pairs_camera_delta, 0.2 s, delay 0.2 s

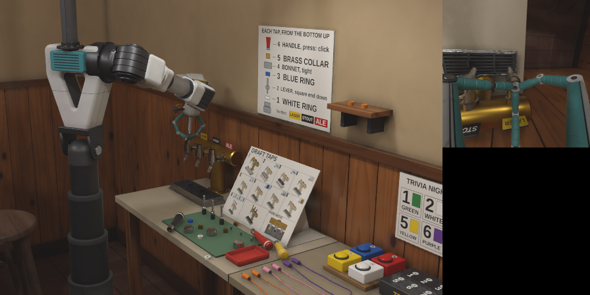R -156 -20 2719, -14 91 40, -6 -41 91, 13, tips 0 -13 166, 12 5 166, -12 5 167. Base. Camera 882, 0 -97 -25

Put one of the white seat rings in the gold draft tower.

position x=+0 y=+2 z=+1 rotation rx=-0.1 ry=+0.0 rz=+0.0 grip=+1 thumb thumb_x=+0 thumb_y=-1 thumb_z=+0 index index_x=+1 index_y=+0 index_z=+0 middle middle_x=-1 middle_y=+1 middle_z=+0 | base forward=+0 left=+0 turn_left=+0.0
